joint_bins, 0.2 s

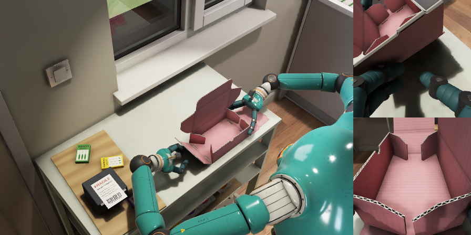R joints 55 64 -44 100 135 -51 9, 462 -90 47, -5 93 -36, 100 5 -1, 126, tips 0 -77 144, 12 71 147, -12 70 147. L joints 46 74 -29 100 129 -63 -23, 460 199 55, -2 -84 -54, -79 34 -51, 19, tips 0 19 146, 12 -17 146, -12 -18 147. Torso joints 411. Base. Camera -142 800 1242, 49 -45 -75, -66 -75 2

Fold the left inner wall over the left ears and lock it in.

128 128 128 128 128 128 128 234 128 128 128 128 128 128 128 128 128 135 130 125 135 124 130 112 39 128 128 128 128 128 128 128 128 128 127 128 128 128
